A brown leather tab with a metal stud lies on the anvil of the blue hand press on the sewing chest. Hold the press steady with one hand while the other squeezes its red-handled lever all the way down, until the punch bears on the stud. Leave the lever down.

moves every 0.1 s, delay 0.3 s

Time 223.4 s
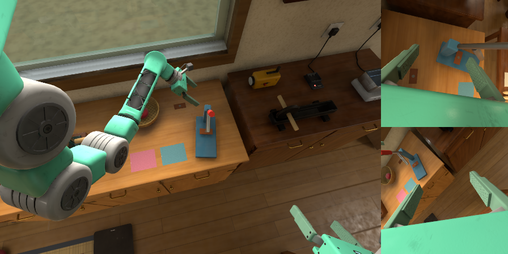C564 R580629249507577564593518468104e496621177 L508676379564577498508490401104e441619290

hold
B504503504
B513512514
B525523527
B534532536
B535533538
B529528532
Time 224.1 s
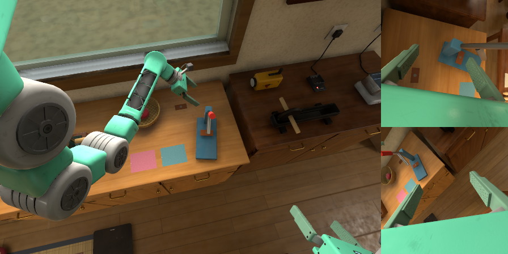C564 R581630253506577564594518470104e497622179 L507678381564577498509490401104e441620291

B519518521
hold
hold
hold
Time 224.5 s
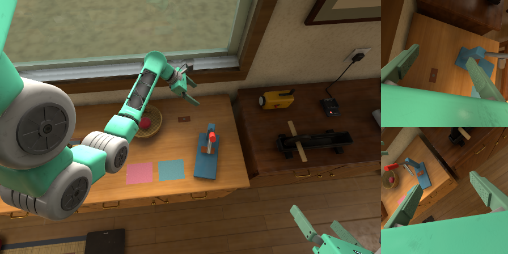C564 R579632254507577564593518469104e494625180 L506679383564577498508491401104e439623292

hold
hold
hold
R493502506499505503460 L501502496501501500470
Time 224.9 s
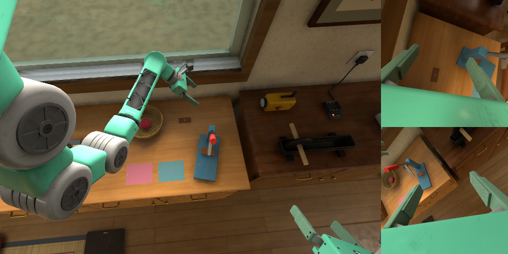C563 R578630250509577564592518466104e492622181 L509678382564577496506490401104e440620295

R485504514497511506460 L502504493
R475507522495517510460 L502507488502502500500
R470508527495522512500 L502508485502502500500
R465509531495525513462 L502509482502503500500
R461510534495528512500 L501509481502503500500
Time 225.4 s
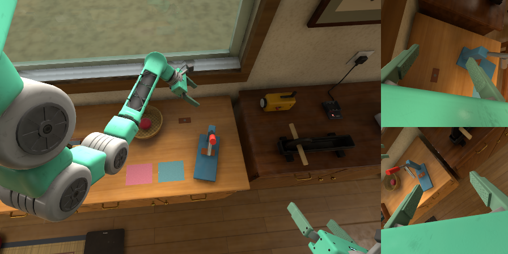C563 R576631253510578562589520460104e490623181 L509678381564577496505491400104e440621293

R460509535496528512500 L501510481503503500500
R460509535497528511500 L501510480503503500500
R461508534499529509500 L502510480502503500500
R461508535500529508500 L502509480502503500500
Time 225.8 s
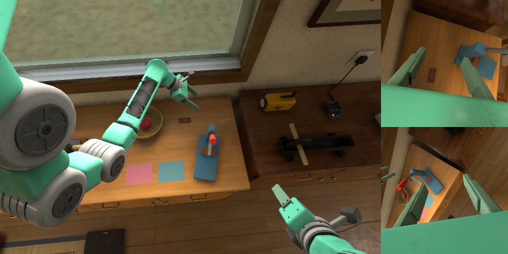C563 R563634264515584553568530433072e483624184 L510681374563577496501494400074e438621288

R461508534501529507500 L501509481502503500500
R462507535502529506500 L502510479501504500500
R462508535503529505500 L502510480501504500500
R462507536504528504500 L502510481501504500500
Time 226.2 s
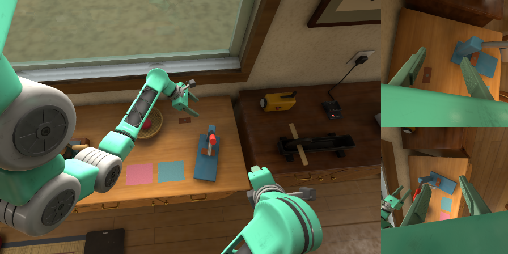C563 R550637277522587544538534414060e477624188 L510685368563577497498497400074e436622282

R463509535505528503500 L503511481501504500500
R463509536506528502500 L504511481501504500500
R464510536507528501500 L504512482500504501500
R466510536507528499500 L505513483500504501500
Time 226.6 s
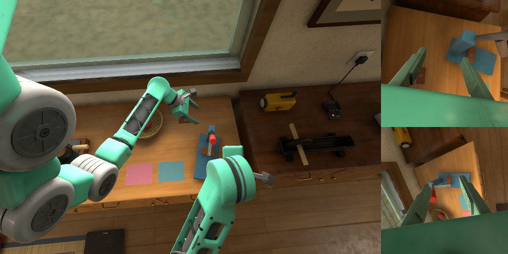C563 R534641292532588536496539408060e473623193 L511689359563578495493499400074e433622277

R471513533507526498500 L506514486500505501500
R476514529506524498500 L507514489500505501500
R484513521504519498500 L506511493
R490511515502514498500 L505507496500502500500
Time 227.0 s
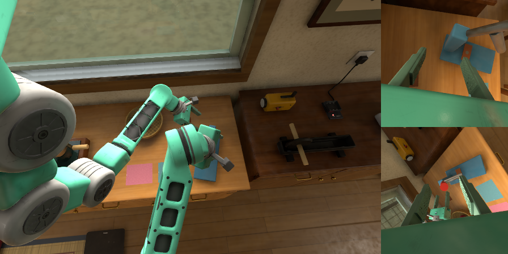C563 R521644306544585528463546419060e470621202 L512693352562578492487500401074e432622275

R496507508501508498500 L503504497
L502502498500501500500
hold
hold
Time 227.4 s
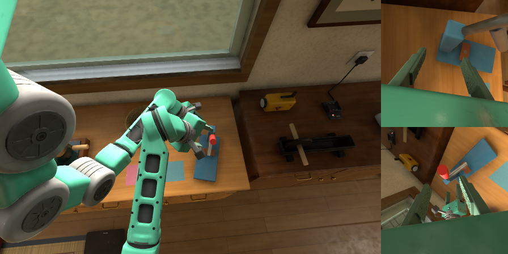C563 R514649316553582520445552435060e467617212 L514698349561579489483500402074e432623276

hold
R507509501500500501500 L507508498
R514519502 L515517496
R521529504 L523526494
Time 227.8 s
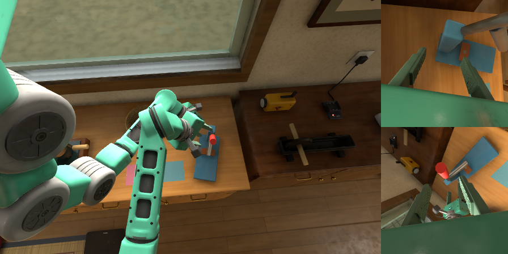C563 R513650317555582519443552437060e467617213 L515698348560579489482500402074e432623276

R522532506 L526529494
R522530507 L524530495
R519528507 L521526496500500500500
R514520505501499500500 L515520498
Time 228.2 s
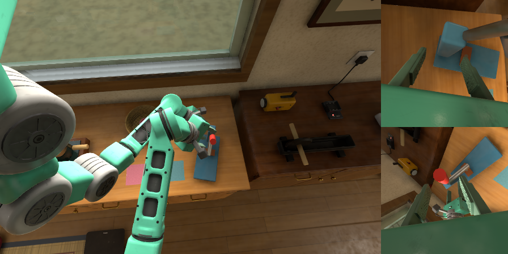C563 R519658317554582518443552437060e468617213 L521706346560579489481500402074e433624279

R509514504501499500460 L510514499500500500460
R505508502500499500460 L506508499500500500460
R503505501500500500460 L504504499500500500460
hold
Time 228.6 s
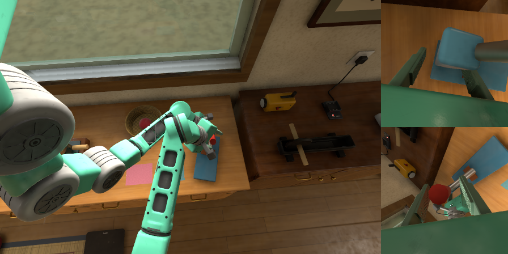C563 R526668320554582519443552436060e471616215 L528715345560579489481500402074e436626284

R500501500
R500501500500500500460 L500501500500500500460
R500500500500500500460 L500500500500500500460
R500499500500500500462 L500500500500500500460
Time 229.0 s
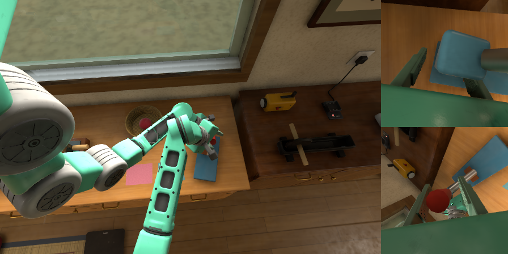C563 R527669320554582519443552436051e472616216 L530717344560579488481500402068e437627285

L500500500500500500460
R499501500 L500499504500500500460
hold
hold
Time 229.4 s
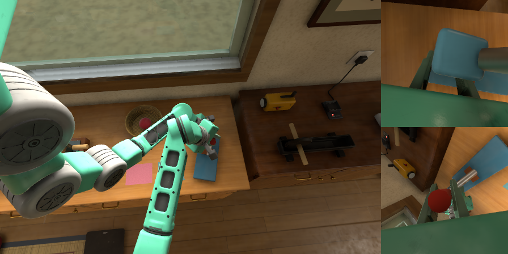C563 R527669320554582519443552437024e472616216 L530717344560579488481500402040e437627285

R499504497503500500500
R498507493506500499500
R497513488512500499500
R496519482517500498500
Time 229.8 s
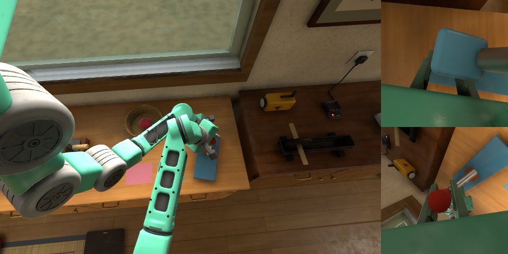C563 R527669320554582520443552437023e472616216 L530717344560579488481500402040e437627285

R496523480520501497500
R496526480520501497500
R496527481520501497500
R497529482521501497500
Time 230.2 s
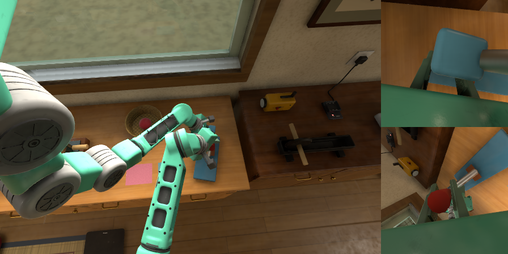C563 R526673317556577532445563444023e470622207 L530717344560579488481500402040e437627285

R497531483521501497500
R498531485520502497500
R498532486520502497500
R499532488519501498500
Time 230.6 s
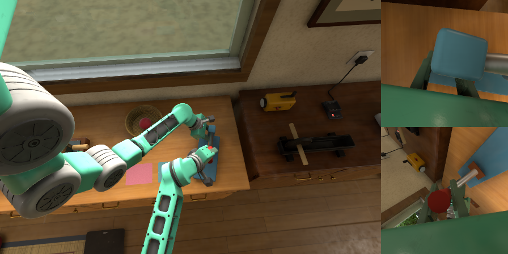C563 R525680311559563550449577463023e466629190 L530717344560579488481500402040e437627285

R499532490518501498500
R499531491517501498500 L499499504500500500500
R499530493516501498500
R500529494514502499500
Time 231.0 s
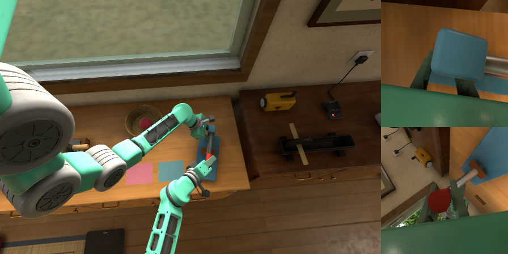C563 R525690308562545565453587484023e464633180 L530717344560579488481500402040e437627285

R500525495511502500500
R500521495507501500500
R499516495504501501500
R499515495
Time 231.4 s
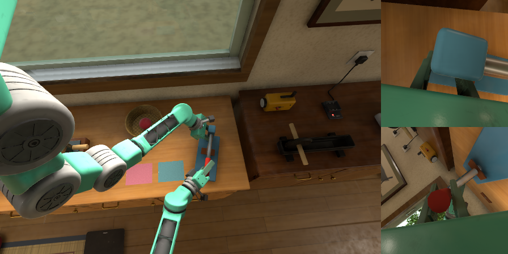C563 R524697307563529572457590501023e464634181 L530717344560579488481500402040e437627285

hold
hold
R499512496502501501537 L499499503500500500536
R499509497
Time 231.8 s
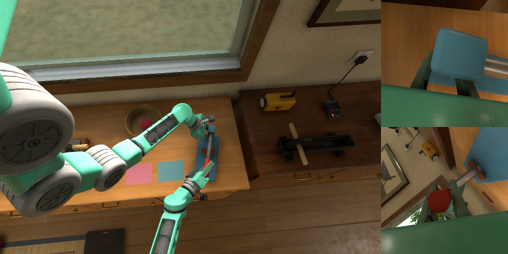C563 R524699307563525574458590506023e464634183 L530717344560579488481500402040e437627285

R500507498501500501500 L500499502
R500503499
R500497501501500500500 L500499501
R499494501501500499500 L498498500
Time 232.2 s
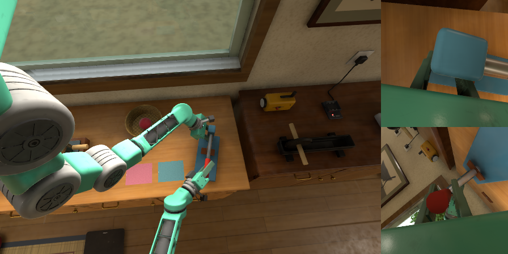C563 R524699307563525573457590506028e464634183 L530717344560579488481500402040e437627285

R493493492 L492490500
R484493481500500500540 L484479502500500500540
R474489468500500500540 L474466504500500500536
R468485462500500500540 L468458504
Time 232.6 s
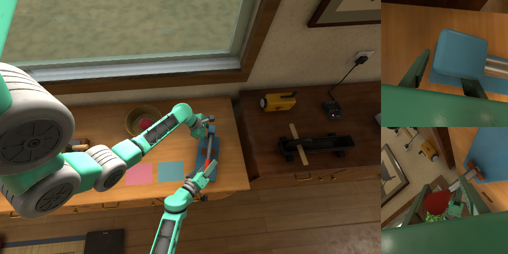C563 R524699307563525574457590506061e464634182 L529716344560579488481500402064e437627285

R466481458500500500540 L466451506
R468478460500500500540 L469449505
R475478468501500500534 L475456504
R482481478 L483467503
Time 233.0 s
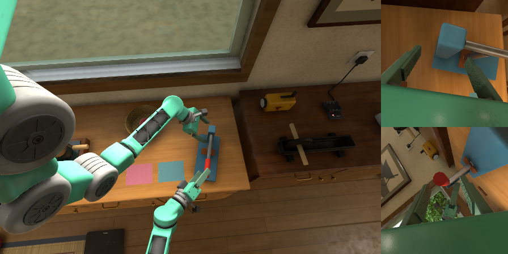C563 R514695295563525574457590506066e461635168 L519703346560579489481500402100e433624279

R491488489 L492482502
R496496496500500499500
R500500500
L500500501
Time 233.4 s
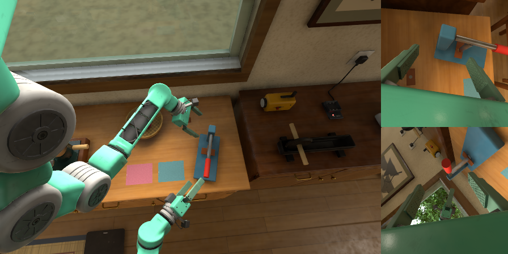C563 R504687284563525574457590506101e460633152 L510687348560579489481500402104e430620272

hold
hold
L500500500
hold
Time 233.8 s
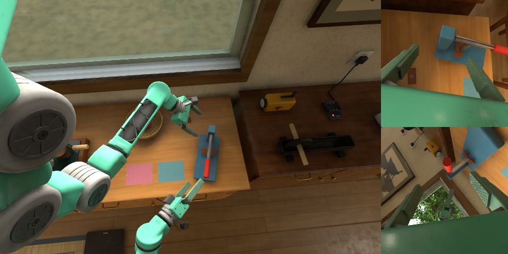C563 R504686283563525574457590506104e460632150 L510686348560579488481500402104e430620272

hold
hold
hold
hold
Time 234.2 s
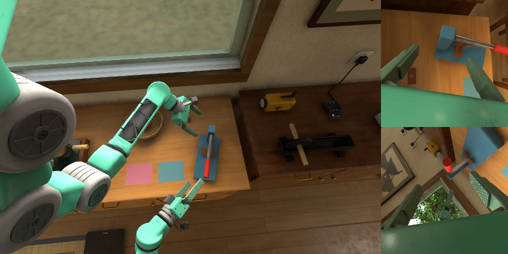C563 R504686283563525574457590506104e460632150 L510686348560579488481500402104e430620272

hold
hold
hold
hold
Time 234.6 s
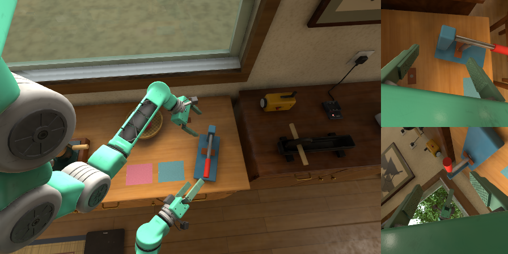C563 R504686283563525574457590506104e460632150 L510686348560579488481500402104e430620272

done
